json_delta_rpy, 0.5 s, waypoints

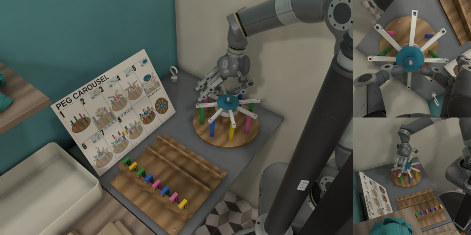R 435 324 152, -1 6 -100, -33 94 6, 35, tips 0 -30 158, 30 113 166, 0 28 160, -30 113 166. Base. Camera -388 292 847, 68 20 -71, 24 -97 -4

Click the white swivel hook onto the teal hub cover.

{"arm": {"position": {"x": 2.6, "y": 2.4, "z": 1.3}, "rotation": {"roll": 0.0, "pitch": 0.1, "yaw": 0.4}, "grip": 0.24, "thumb": {"thumb_x": 0.0, "thumb_y": -1.1, "thumb_z": 0.2}, "index": {"index_x": 0.0, "index_y": 11.6, "index_z": -8.8}, "middle": {"middle_x": 0.0, "middle_y": 0.5, "middle_z": -0.1}, "ring": {"ring_x": 0.0, "ring_y": 11.2, "ring_z": -8.8}}, "base": {"forward": 0.1, "left": 0.0, "turn_left": 0.0}}
